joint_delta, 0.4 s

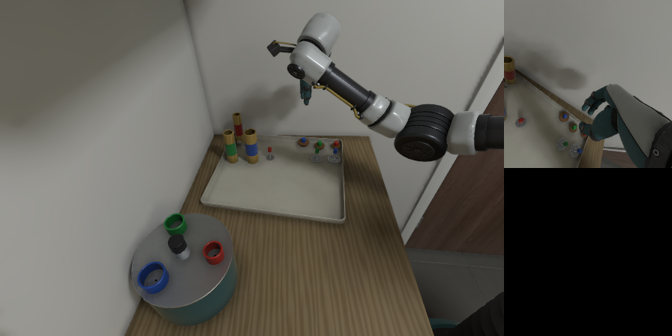R joints 61 35 67 -14 -109 60, 513 -606 963, 0 1 -100, -5 -100 -1, 21, tips 15 29 124, 24 65 125, 6 65 125, -10 40 66, -22 39 59. Torso joints 240. Base. Camera 583 106 1325, 12 -74 -67, -99 -9 -9

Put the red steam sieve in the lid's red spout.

R480477476524589456501t500500500i500500500m500501500r500500500l500500500 B500500500
